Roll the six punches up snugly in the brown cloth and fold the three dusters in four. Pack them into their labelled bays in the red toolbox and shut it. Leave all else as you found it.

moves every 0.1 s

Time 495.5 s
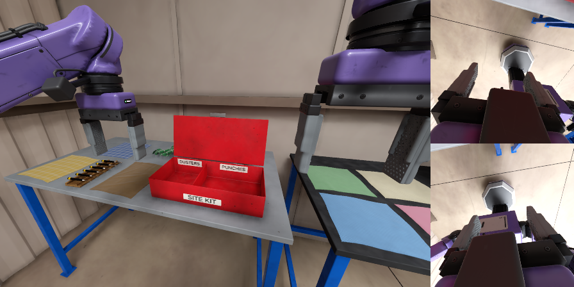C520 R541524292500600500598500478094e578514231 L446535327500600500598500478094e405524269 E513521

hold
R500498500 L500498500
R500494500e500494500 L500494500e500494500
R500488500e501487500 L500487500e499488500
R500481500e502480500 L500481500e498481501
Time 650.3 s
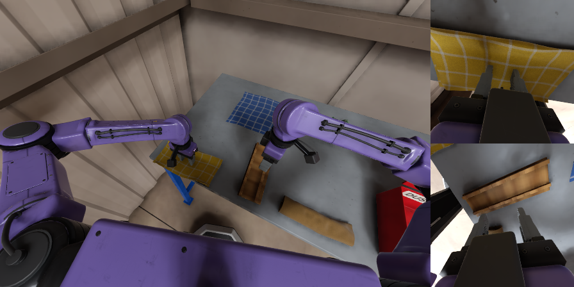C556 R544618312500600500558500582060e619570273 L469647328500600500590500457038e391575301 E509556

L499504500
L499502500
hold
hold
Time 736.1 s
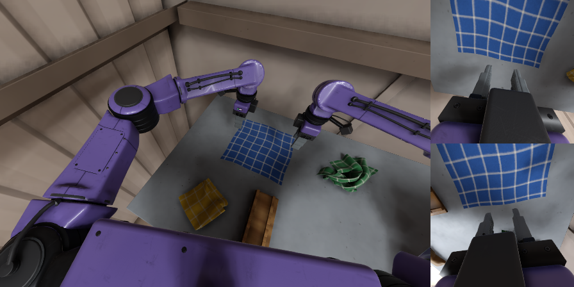C556 R577620334500600500544500590041e623558265 L525620359500600500456500410041e452563319 E509556

hold
hold
hold
hold
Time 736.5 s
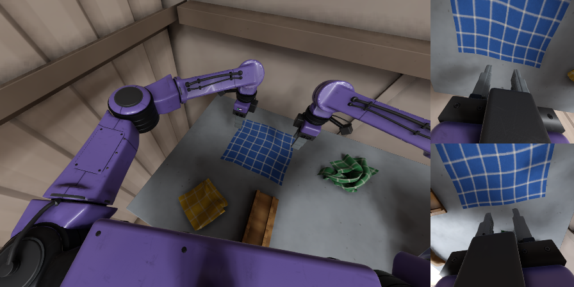C556 R577620334500600499544501590041e623558264 L525620359500600500456500410041e452563318 E509556

R500502499 L500502499
R500507500 L500506500
R501514500 L501514501
R501521500 L501521502
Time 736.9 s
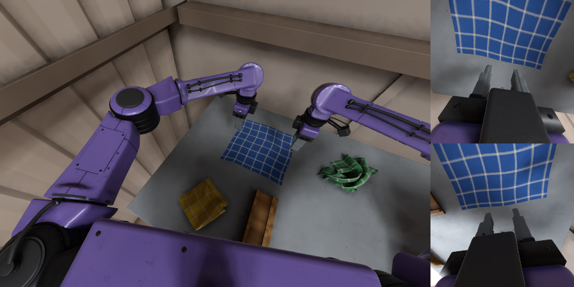C556 R577623334500600499544500590041e623558265 L525623359500600500457500410041e452564318 E509556

R502529500 L501529502
R503535500 L502535502
R503540500501500500500e501517502 L502540502e505523499
R503541500e501518502 L502541502e506524499
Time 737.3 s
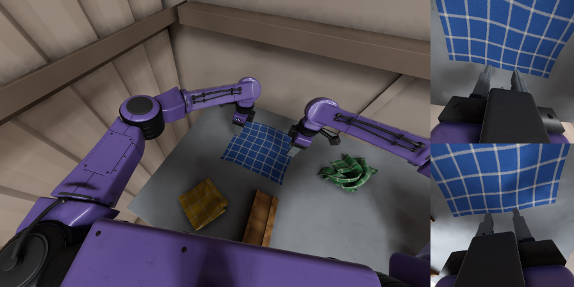C556 R578637334500600500544500590041e623563266 L526637360500600500456500410041e454570318 E509556

R502534500 L501534501e505521499
R500523500 L501523500
R499515500 L500515500
R500511500 L499511500
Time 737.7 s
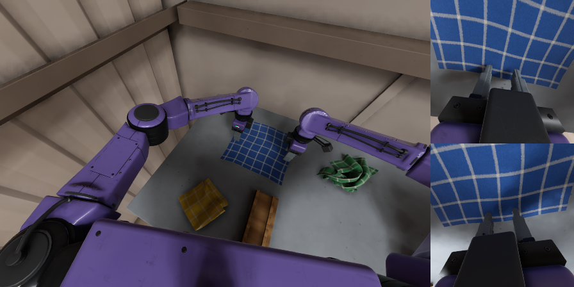C556 R578645334500600500544500590041e623567267 L526645360500600500456500410041e456576317 E509556

R500510500 L499510500
R500508500 L500508500
hold
R500502500 L500502500
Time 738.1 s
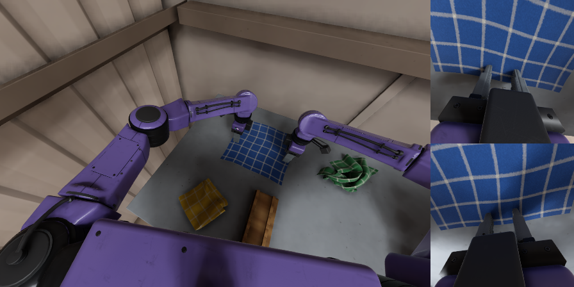C556 R578648334500600500544500590040e622568268 L526648360500600500456500410041e456577317 E509556

hold
hold
R500502500500500500497 L500501500500500500497
hold
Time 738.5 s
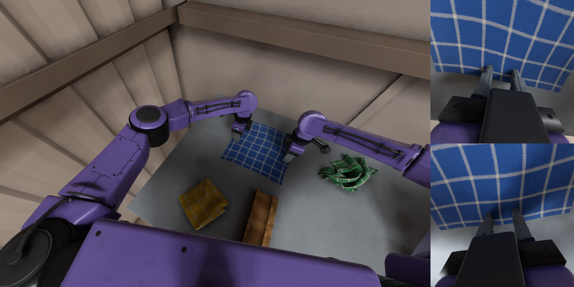C556 R578648334500600500544500590038e623568268 L526648360500600500456500410038e456577317 E509556

L500501500500500500497
R500502500500500500497
L500501501500500500497
R500502500500500500497
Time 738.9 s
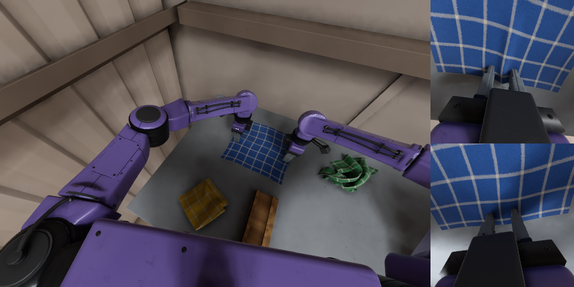C556 R578648334500600500544500590032e623568268 L526648360500600500456500410033e456577318 E509556

L500501501500500500497
R501502500500500500497 L500501500
L500501500500500500497
R501502500500500500497
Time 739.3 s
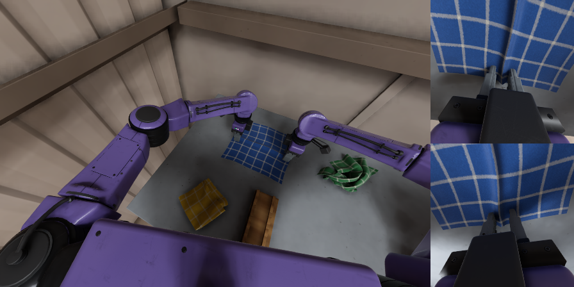C556 R578648334500600500544500590029e623568268 L526648360500600500456500410027e456577317 E509556

L500501501500500500497
R500502500500500500497
L500501501500500500497
R500502500500500500497
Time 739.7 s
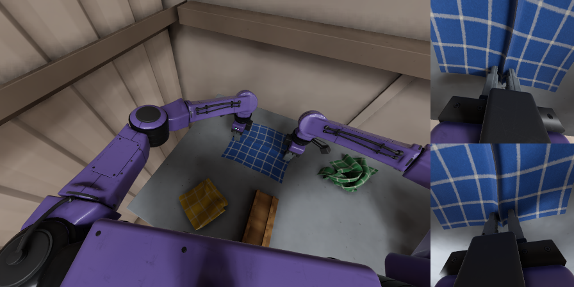C556 R578648334500600500544500590021e623568268 L526648360500600500456500410021e456577318 E509556

L500501500500500500497
R501502500500500500497
L500501500500500500497
R501502500500500500497
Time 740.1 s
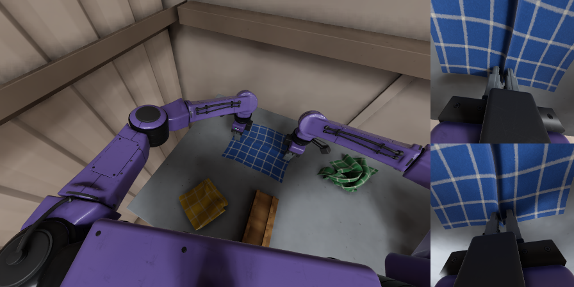C556 R578648334500600500544500590015e623568268 L526648360500600501456500410015e456577318 E509556

L500501501500500500497
R500502500500500500497
L500501501500500500497
R500502500500500500497
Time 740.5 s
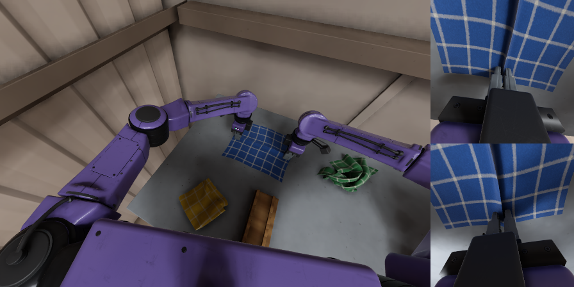C556 R578648334500600500544499590010e623568268 L526648360500600501456501410008e456577318 E509556

L500501500500500500497
R501502500500500500497
hold
R501502501500500500497
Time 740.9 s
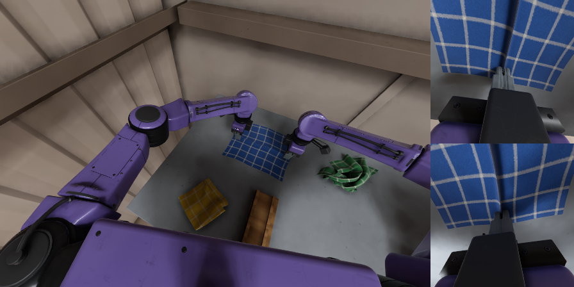C556 R578648334500600501544499590002e623568268 L526648360500600501456501410003e456577318 E509556

L501501501499500500497
hold
hold
L500501500500500500506
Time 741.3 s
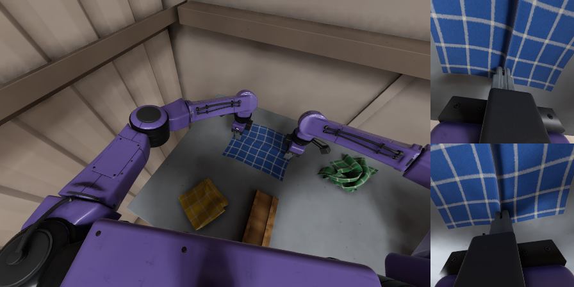C556 R578648334500600500544499590002e623568268 L526648360500600500456500410003e456577317 E509556

R501502500500500500506
hold
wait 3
R501499500500500500504 L500499501500500500504
R500496500 L500496501
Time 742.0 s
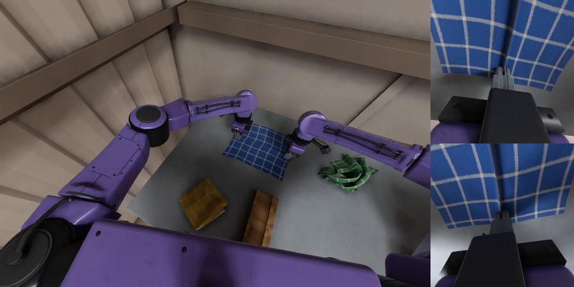C556 R578647334500600501544499590003e623568267 L526648360500600500456500410003e456577317 E509556

R500491501 L500490501
R500484501 L500484501
R499478500 L500477502
R499473500 L500473503
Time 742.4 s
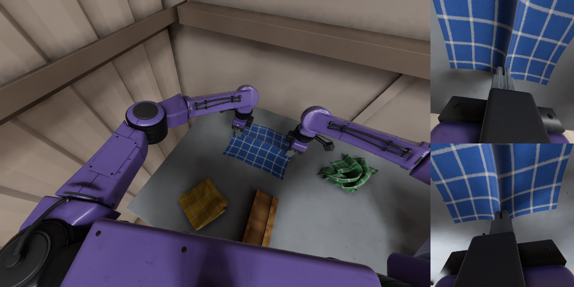C556 R578641334500600501544499590003e623565266 L526641361500600500456500410003e455574318 E509556

R499471501499501500500e501492497 L501470504500501500500e501488499
R499469502 L501470505e501490500
R499469503499501500500 L500469506500501500500
R498469504500502500500 L500469507500502500500
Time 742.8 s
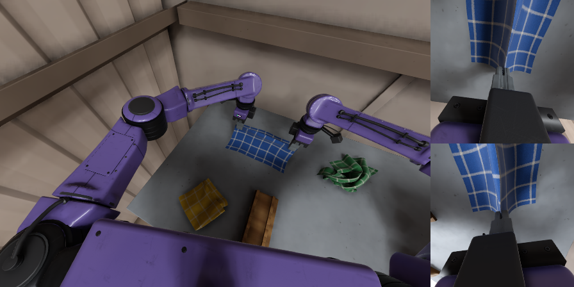C556 R578630335500600500545500589003e623562266 L527630363500600500455500411003e456570317 E509556

R498470504500502500500 L500469507500503500500
R498469505500503500500 L501470508500503500500
R499470506500503500500 L501471509500503500500
R499472506500504500500e496491503 L501472509500503501500
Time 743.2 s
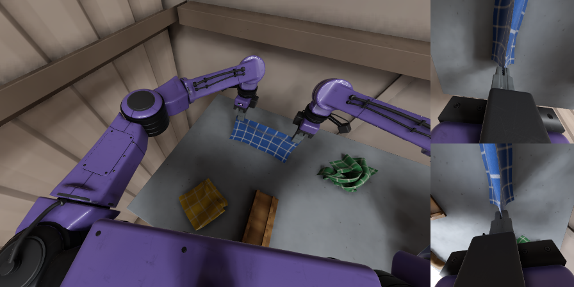C556 R577619337500600501548500588003e622557266 L527619366500600500452500412003e458564317 E509556

R499476505 L500475509500503500500
R499480505500503500500 L500480507500503500500
R499486504 L500486506
R499491503 L500491503
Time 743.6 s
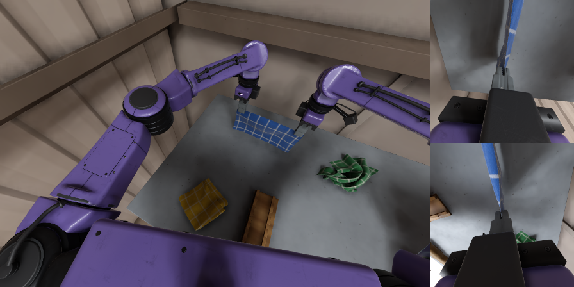C556 R577612339500600501551500586003e621554267 L527612368500600500449500414003e462561315 E509556

R500496501499501500500 L500496501500501500500
hold
L500500500
hold
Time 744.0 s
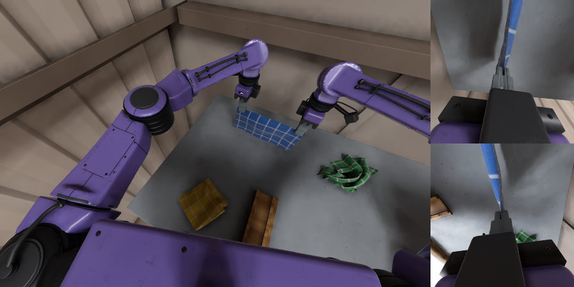C556 R577611339500600500552500586003e620554267 L527611368500600500448500414003e462561315 E509556

hold
hold
hold
hold
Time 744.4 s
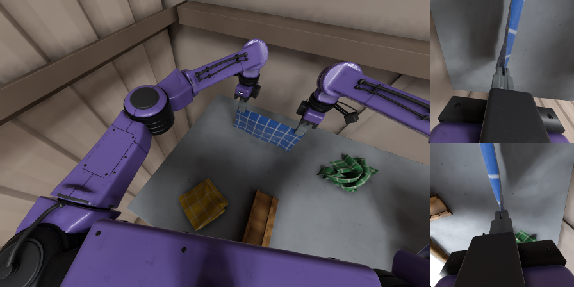C556 R577611339500600500552500586003e620554267 L527611369500600500448500414003e462561315 E509556

hold
hold
hold
hold
R499501498 L499501499
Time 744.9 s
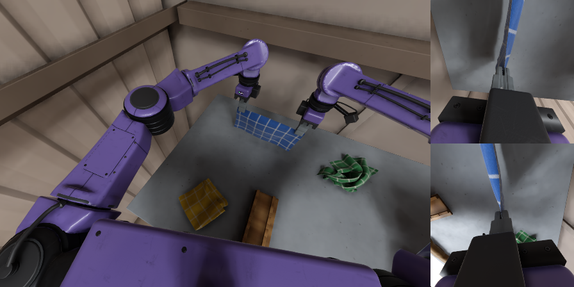C556 R577611339500600500552500586003e620554267 L527611368500600500448500414003e462561315 E509556

R498504497501500500500 L498504497
R496507494 L496507494501500500500
R494511491501500499500 L494511491e479505505
R492514486502500499500 L492514487502500499500e474507508
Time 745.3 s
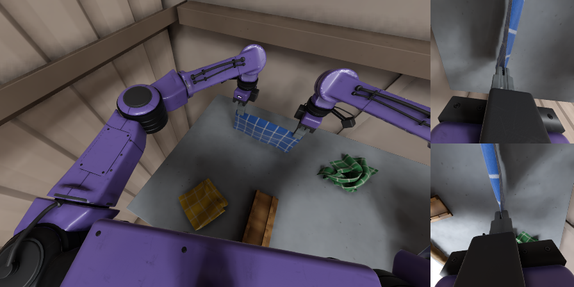C556 R575614336501600501551499586003e621554266 L525614366500600501449501414003e458561316 E509556

R490517483503500498500 L490517484502500498500e468505507
R488518480504500498500 L488517481504500497500e464503507
R487517479504500497500 L487517479505500497500e463503505
R487516478505500496500 L486516478506500497500
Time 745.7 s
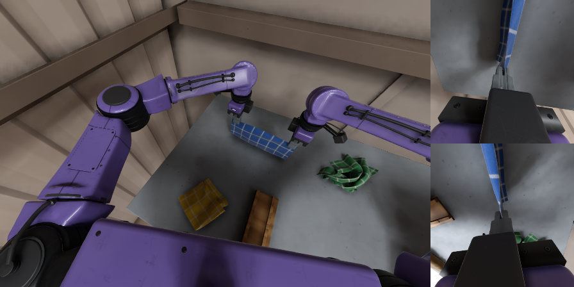C556 R571621329504600506551493585003e623556263 L521621359504600507449508414003e445563319 E509556

R487515479506500496500 L487516478506500496500
R487517479507500496500 L487517479506500496500
R488519480508500496500 L488519480507500495500
R489521482508500495500e503509498 L489521482507500495500e472510498
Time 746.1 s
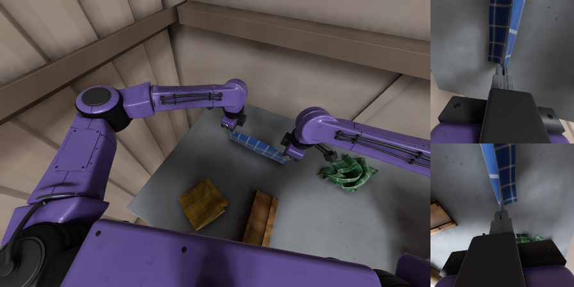C556 R567626323508599514551483584003e625558261 L517626353508599515450517415003e433564319 E509556

R490522483508500495500 L490522483508500495500e475513498
R490522484508500495500 L490523484508500495500
R491523485508500495500 L490523485508500495500
R492524485508500495500e498511506 L491524486508501495500
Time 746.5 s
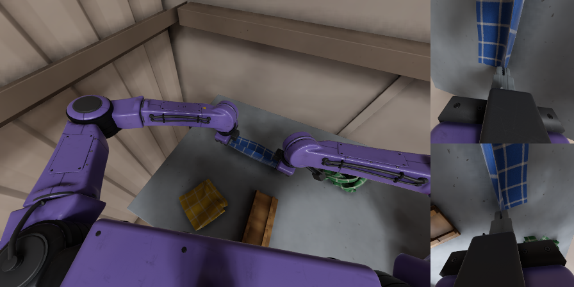C556 R563636317515596524550471582003e625561262 L514636346515596525451529418003e424569318 E509556

R492523487508500495500 L493523487508501495500
R494520490508500496500 L494520490507500496500
R495516493507500496500 L496516492506500496500
R497512495505500497500 L497512495505500497500
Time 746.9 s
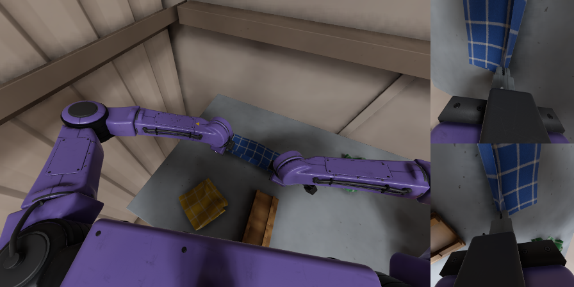C556 R561643312521592535548460578003e624564265 L511643342521592534453540421003e419573316 E509556

R498508496 L498508497
R499504498501500499500 L499504498
hold
hold
L500500500501500500500
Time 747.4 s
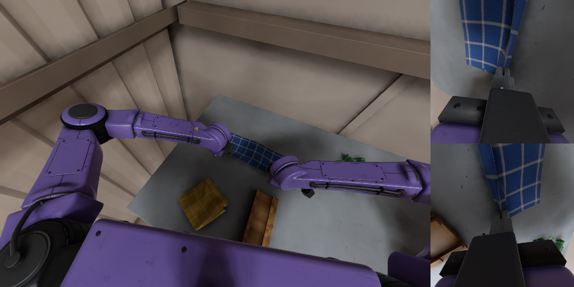C556 R560645312522591536547458578003e623564267 L511644341522591536453542422003e418574316 E509556

hold
hold
R500500499499500501511 L499500500499500501511
R499500498498500501500 L498500498497500502500
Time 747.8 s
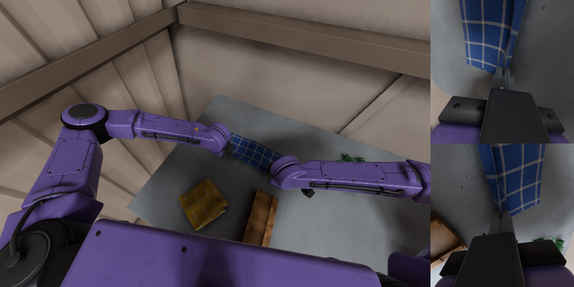C556 R560645312522591536547458578014e623564267 L511644341522591536453542422005e418574316 E509556

R497501495495500503500 L497501496495500503500
R496501493492500505500 L496501493492500504500
R494502491489500507500 L495502491489500506500
R493502489487500508500 L494502489487500508500
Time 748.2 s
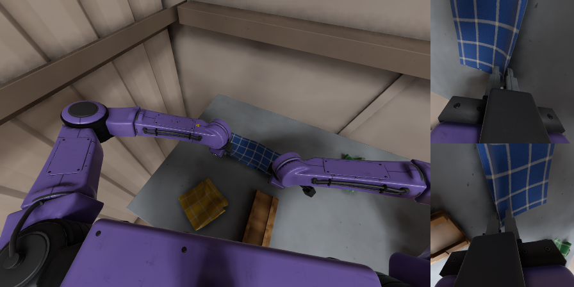C556 R560645310518594529549466580014e624564265 L510645340518594530452535420014e419572317 E509556

R492502487486500509500 L492502487485500509500e511496503
R492500486485500509500 L491500486485500510500e510496503
R493493488486500509500 L493493487486500509500e510495503
R494486492488500508500 L495486491488500508500
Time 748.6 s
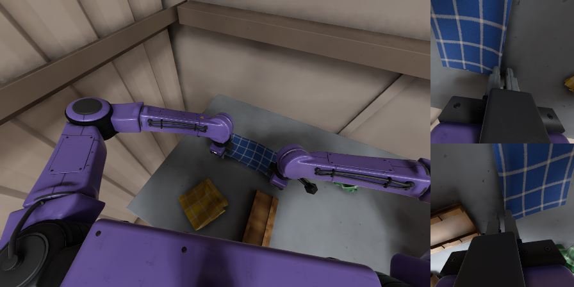C556 R557645305507599512551486585014e624564264 L507645335507599512449514415014e422571317 E509556

R497480496491500506500e502495494 L498479496491500505500
R500477500494499503500e503495494 L500476499494499504500
R503477506496497502500 L502477501496497502500
R505479513498493501500 L505479501498493501500
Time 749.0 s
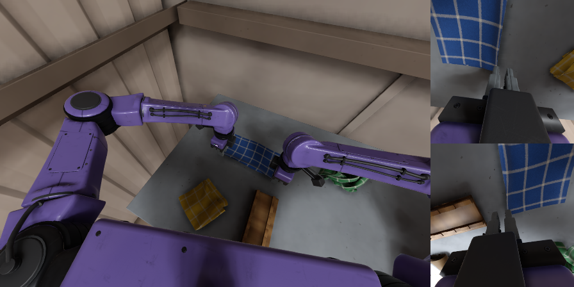C556 R556637304500600501551499586014e625562261 L506637334500600501449501414014e425566318 E509556

R507484520499488500500 L508484501500488500500
R508488525500484500500 L510488499500485500500
R508492528501482500500 L510492498500482500500
R509494528501482500500 L510495498500482500500e511494501
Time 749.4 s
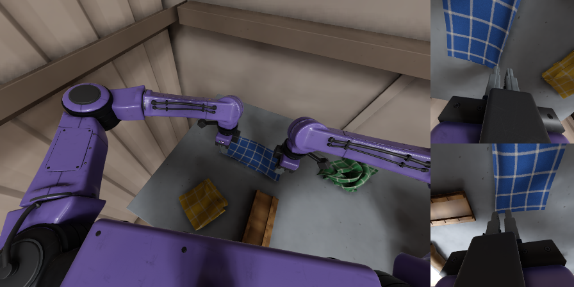C556 R558632311499600500537500593014e624560263 L509632334500600500463500407014e428561318 E509556

R509496527501482500500 L510496498500481500500
R509497526500482500500e495503509 L510497497500482500500
R508498527500482500500e495506510 L510497497500482500500
R508498527500482499500 L509498497500482500500
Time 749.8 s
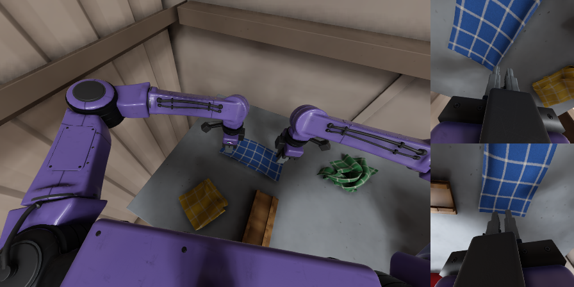C556 R562631323499600500511500599014e623561266 L513631333500600500488500401014e432559318 E509556

R508498526501482499500 L509498497500482500500
R508499525501483500500 L509499497500483500500
R507499522501485500500 L508499497500485500500
R506499518500488500500 L506499497500488500500e507499500
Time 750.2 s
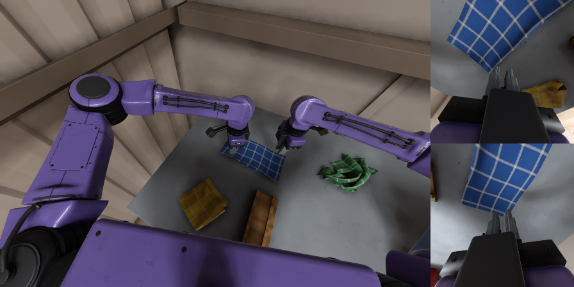C556 R565631331500600500492500600014e620562270 L516630332500600500508500400014e436556318 E509556

R504499512500492500500 L505500498500491499500e503501500
R502500508500495500500 L503500499500495499500
hold
L500499499500499500500
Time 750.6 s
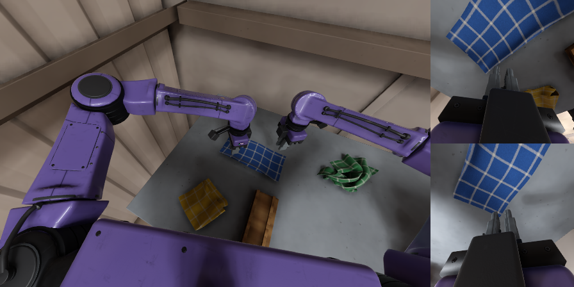C556 R566630336500600499481500598014e619562272 L518630331500600500519500402014e437556318 E509556

hold
L500500500
hold
R500500500500499500536 L500500500500500500536
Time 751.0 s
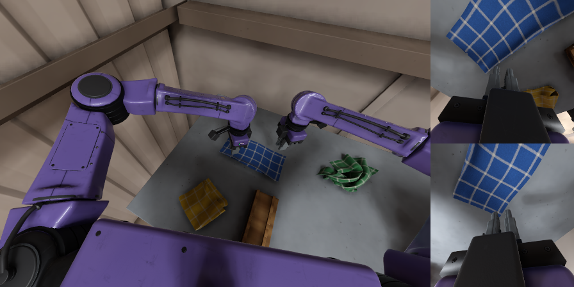C556 R566630336500600500481500598014e619562272 L518630331500600500519500402014e437555318 E509556

R499500501 L501500499500499500500
R498501501500497500500 L502501499500497500500
R496502503500495501500 L504502498500495500500
R494503505500491501500 L505503498500492500500
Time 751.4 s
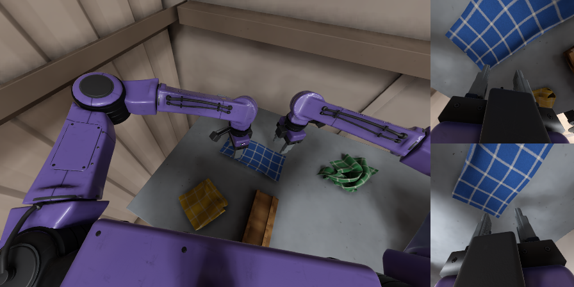C556 R565631336499600500476500597050e619563273 L519631331500600500524500403050e438555318 E509556

R492504507499488501500 L507504496500488499500
R490505509499485502500 L509505496501485499500
R488506509499484502500 L510506495501484499500
R487506510499483502500e490509512 L511506495501483499500e512500500
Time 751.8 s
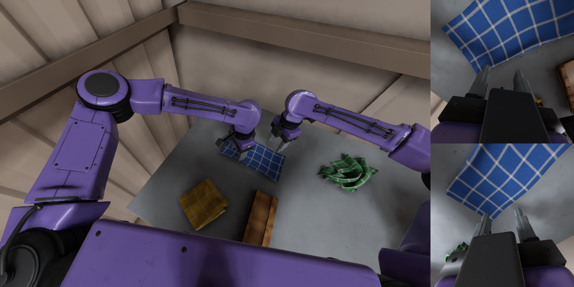C556 R562632339497600498461501592050e616564276 L522632329501600501539501408050e441554318 E509556

R487506510499483502500e489509513 L511506494500483499500
R487506510499483502500e489509512 L512506494500482499500
R488506510499483502500e488508513 L511507495500482499500
R487506510499482502500e488509512 L511506495500483500500
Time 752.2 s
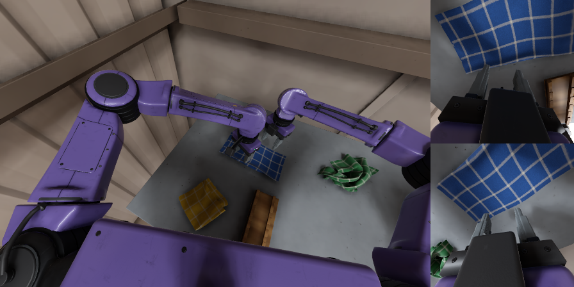C556 R556635343496600495439501580050e612568281 L526635327501600501561500421050e446554317 E509556

R488506510499482503500 L511505494501483499500
R488507509499482503500 L511507494501483499500
R488506510499483502500 L511506495501483499500
R488506509499484502500 L511506495500484499500
